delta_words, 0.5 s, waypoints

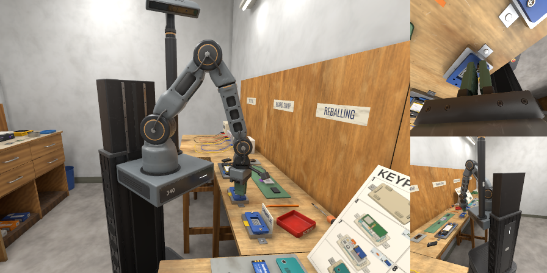R 144 379 708, 2 100 0, -55 1 -83, 8. Base. Camera 434, 0 22 98, 100 -1 0

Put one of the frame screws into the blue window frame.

R left 1 down 5 away 1 ccw 2 close 2 B500500500
